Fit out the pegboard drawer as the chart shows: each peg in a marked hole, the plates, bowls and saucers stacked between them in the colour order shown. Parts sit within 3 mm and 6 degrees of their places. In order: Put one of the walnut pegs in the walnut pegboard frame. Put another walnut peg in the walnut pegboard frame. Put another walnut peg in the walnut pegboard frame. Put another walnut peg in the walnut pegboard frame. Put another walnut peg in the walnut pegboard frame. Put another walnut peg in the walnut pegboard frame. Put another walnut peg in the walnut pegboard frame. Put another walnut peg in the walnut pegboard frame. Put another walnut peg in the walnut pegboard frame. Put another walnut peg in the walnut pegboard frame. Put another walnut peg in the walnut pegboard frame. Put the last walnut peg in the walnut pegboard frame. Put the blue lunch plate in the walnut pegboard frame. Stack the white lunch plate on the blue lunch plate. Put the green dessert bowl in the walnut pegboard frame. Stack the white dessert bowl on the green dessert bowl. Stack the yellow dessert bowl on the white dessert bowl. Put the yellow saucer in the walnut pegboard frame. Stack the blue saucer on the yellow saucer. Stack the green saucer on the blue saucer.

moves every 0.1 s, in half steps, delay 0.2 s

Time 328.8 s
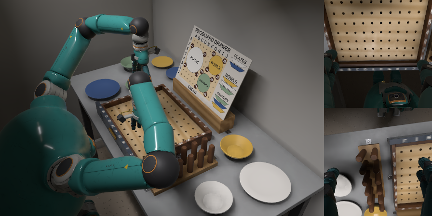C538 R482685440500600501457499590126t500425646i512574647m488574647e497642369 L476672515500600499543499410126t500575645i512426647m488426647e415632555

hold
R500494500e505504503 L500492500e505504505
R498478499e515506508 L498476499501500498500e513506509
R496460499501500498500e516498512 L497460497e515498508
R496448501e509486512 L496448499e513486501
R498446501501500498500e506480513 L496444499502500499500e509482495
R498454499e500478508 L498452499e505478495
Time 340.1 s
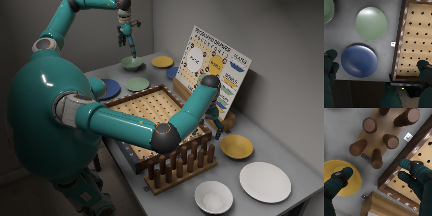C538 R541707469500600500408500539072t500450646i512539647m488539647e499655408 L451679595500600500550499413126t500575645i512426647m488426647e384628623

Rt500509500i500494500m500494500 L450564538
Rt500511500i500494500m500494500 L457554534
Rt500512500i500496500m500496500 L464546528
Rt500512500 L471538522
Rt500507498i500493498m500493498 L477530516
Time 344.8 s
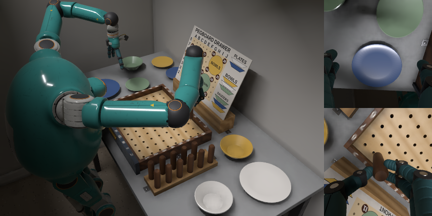C538 R528699509499600500402499520015t500485645i512517646m488517646e508656438 L433702609500600500550500413126t500575645i512426647m488426647e361637627

R480528557502492499500
R488532539
R494532522502496499500
R496524509
R499516502
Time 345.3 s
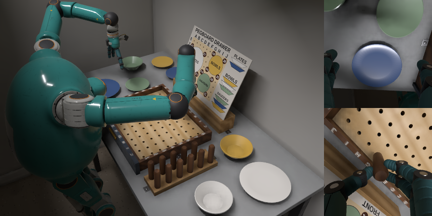C538 R523707525499600500401499514015t500485645i512517646m488517646e509660453 L433702609500600500550499413126t500575645i512426647m488426647e361637627

hold
hold
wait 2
R502500499498500501500
R502502499499500502500
R502502501499500502500
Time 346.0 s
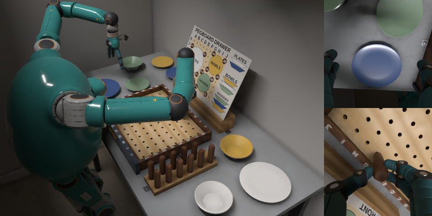C538 R523710526500600501401500513015t500485645i512517646m488517646e509662454 L433702609500600500550499413126t500575645i512426647m488426647e361637627

R502502501499500502500
R504502501497500503500
hold
R502500501499500502500
R504500501499500502500
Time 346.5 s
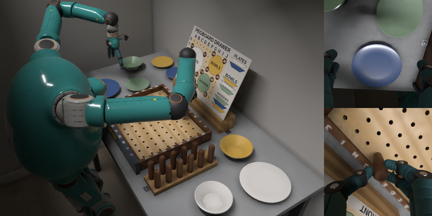C538 R524710526497600498401498513015t500485645i512517646m488517646e508662456 L433702609500600500550499413126t500575645i512426647m488426647e361637627

R504502501499500502500
R502502499499500502500
R502502499499500502500
R502504499499500502500
R500508500
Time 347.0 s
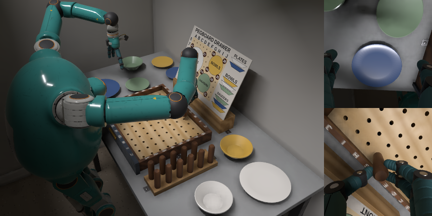C538 R524711526495600497401496514015t500485645i512517646m488517646e508662457 L433702609500600500550499413126t500575645i512426647m488426647e361637627

R500510500
R500510500
R500510500
R500510500
R500514500i500485494m500484494
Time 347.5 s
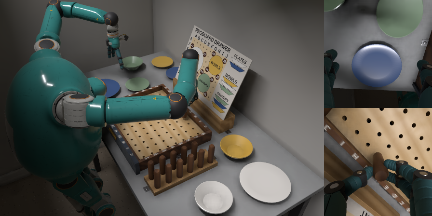C538 R525713526494600496401495514015t500485645i512517646m488517646e508663457 L433702609500600500550499413126t500575645i512426647m488426647e361637627

R500500500i500484494
R501498498
hold
hold
hold
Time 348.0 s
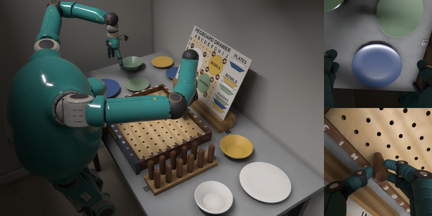C538 R525713526494600496401494513015t500486645i512517646m488517646e508663458 L433702609500600499550499413126t500575645i512426647m488426647e361637627

hold
R500494500
R500488500
R500486500
R500488500
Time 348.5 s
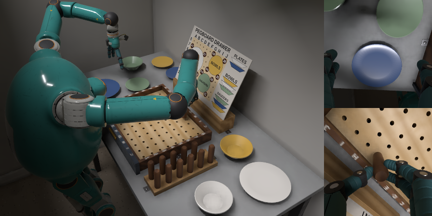C538 R525713526494600496401495514015t500485645i512517646m488517646e508663457 L433702609500600500550499413126t500575645i512426647m488426647e361637627

hold
R500498500
hold
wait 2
R499504502
R499508502
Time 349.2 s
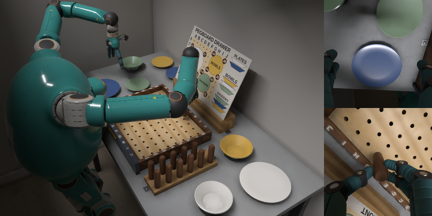C538 R525710526494600497401495514015t500485645i512517646m488517646e508662457 L433702609500600500550499413126t500575645i512426647m488426647e361637627

R499510502
R500510500
R500512500
R500512500
R500510500
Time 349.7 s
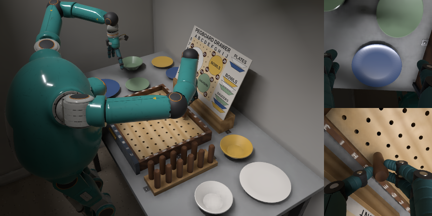C538 R525712526494600496401495514015t500485645i512517646m488517646e508663458 L433702609500600500550499413126t500575645i512426647m488426647e361637627

R500510500
R500510500
R500510500
R500510500
R500510500
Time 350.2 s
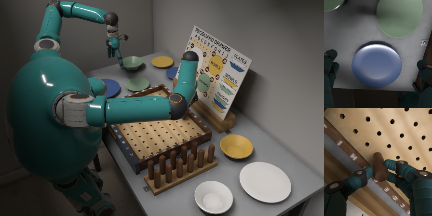C538 R525715526494600497401495514015t500486645i512517646m488517646e508664458 L433702609500600500550499413126t500575645i512426647m488426647e361637627

R500508500
R500506500
hold
R500500500
hold
hold
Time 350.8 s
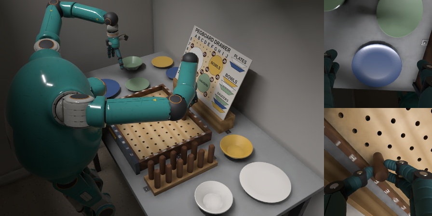C538 R525717526494600497401495514015t500486645i512517646m488517646e508665458 L433702609500600500550499413126t500575645i512426647m488426647e361637627

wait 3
Rt500517493i500486495m500485495
R500498500t500507497i500494498m500494498
Rt500499500i500501500m500501500
R500498500t500498500i500502500m500502500
R500490500t500497500i500503500m500503500
R500480500t500497500i500504500m500504500
R501468498t500493500i500505500m500505500
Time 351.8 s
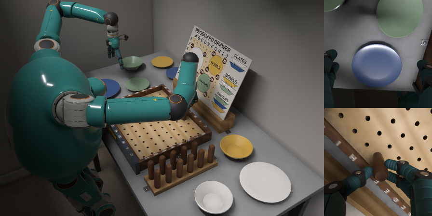C538 R525716526494600496401495514019t500483645i512519646m488519647e508665458 L433702609500600500550499413126t500575645i512426647m488426647e361637627

R502462493500502500500m500503500
R507464480500504500500i500502500
R512474461500504500500
R521484439501508498500
R528490420501510498500
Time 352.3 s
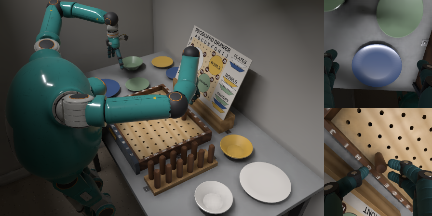C538 R526708523494600497401495515031t500476645i512524646m488524647e508661456 L433702609500600500550499413126t500575645i512426647m488426647e361637627

R533494406501510498500
R533496400502510499500
R533500398500510500500
R533502400499510498500
R535504398499512498500
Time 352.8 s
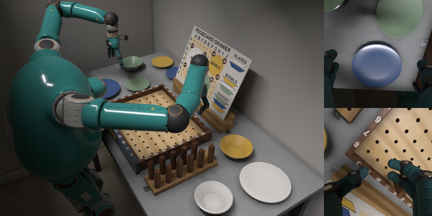C538 R533705500496600499403497524031t500476645i512524646m488524647e508659435 L433702609500600500550499413126t500575645i512426647m488426647e361637627

R535504398501512498500
R534506402501510498500
R530510409499510498500
R527512422499508498500
R524514434501508498500
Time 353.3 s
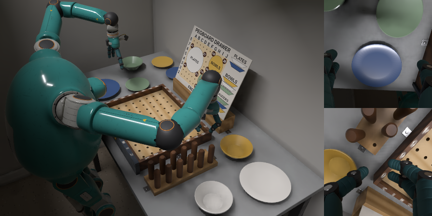C538 R542707473499600500406499533031t500476645i512524646m488524647e502657414 L433702609500600500550499413126t500575645i512426647m488426647e361637627

R518518450
R512524466500504500500
R506532482
R501536496
R500530500
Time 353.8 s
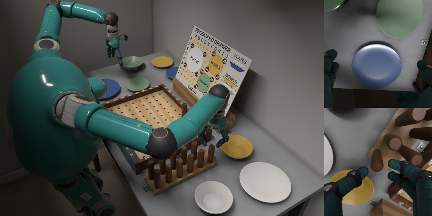C538 R547712458500600500408500539031t500476645i512524646m488524647e497656404 L433702609500600500550499413126t500575645i512426647m488426647e361637627

R500518500
R500508500
hold
R500500500500502500500
R500500500
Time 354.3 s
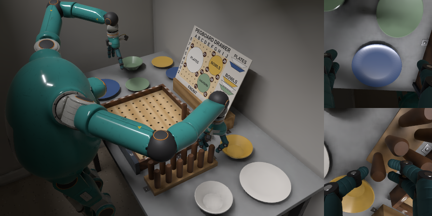C538 R547717458500600500408500539031t500476645i512524646m488524647e497658404 L433702609500600500550499413126t500575645i512426647m488426647e361637627

hold
Rt500504500i500496500m500496500
Rt500507500i500493500m500493500
R499498502t500507498i500494499m500494499
Rt500502500i500498500m500498500
R500498500t500504500i500496500m500495500
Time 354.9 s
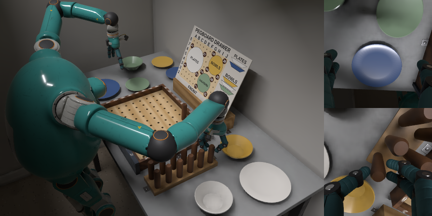C538 R547717458500600500408500539023t500480645i512520646m488520647e497658404 L433702609500600500550499413126t500575645i512426647m488426647e361637627

Rt500498501m500501500
Ri500496500
Rt500508497i500495498m500494498
Rt500520492i500487495m500485495
R500492500t500520492i500487495m500484495
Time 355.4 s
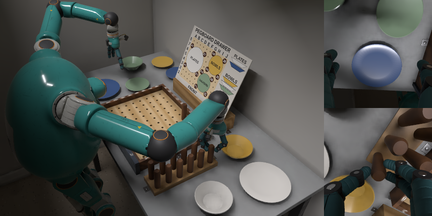C538 R547717458500600500408500539020t500480646i512516647m488518646e497658404 L433702609500600500550499413126t500575645i512426647m488426647e361637627

R500482500t500518492i500487494m500484494
R501464502500498500500t500518492i500486494
R500450506500496500500
R496444518499490498500i500487495
R493446535500484500500
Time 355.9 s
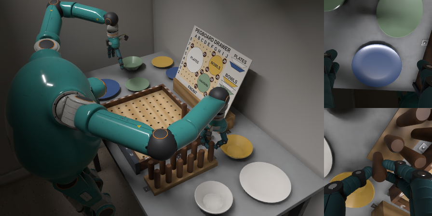C538 R547711458500600500408500538015t500484645i512515646m488517646e497657404 L433702609500600500550499413126t500575645i512426647m488426647e361637627

R489450559500478500500
R485454576500476500500
R480464588500474500500
R479472593500472500500m500483493
R481484590498472501500
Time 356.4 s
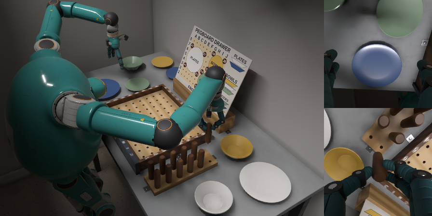C538 R544698473500600500402500522015t500484645i512515646m488517646e501654412 L433702609500600500550500413126t500575645i512426647m488426647e361637627

R482496581500474500500t500519491i500486494
R485512568500478500500m500482493
R490526555500480500500t500520490
R492540539502482499500i500485494m500481492
R495550526502486499500t500521490
